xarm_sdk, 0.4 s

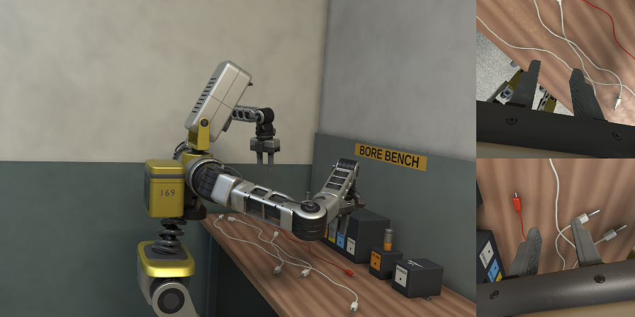R 443 -250 168, 3 14 -99, -95 -30 -7, 36. L 352 164 301, 13 8 -99, 56 -83 0, 36. Base. Camera -291 -1436 560, 31 94 -13, 95 -31 6
right.set_servo_cartesian([443.2, -249.8, 167.7, -176.1, 7.3, -72.2])
right.set_gripper_position(279)
left.set_servo_cartesian([352.4, 164.4, 300.6, 179.9, -9.0, 33.8])
left.set_gripper_position(280)
base.move(0.0, 0.0, 0.0)

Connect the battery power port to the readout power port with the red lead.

right.set_servo_cartesian([473.3, -221.8, 142.8, -177.3, -2.6, -76.8])
left.set_servo_cartesian([393.2, 259.9, 240.8, 179.9, -13.5, 49.7])
base.move(-0.1, 0.0, 0.0)
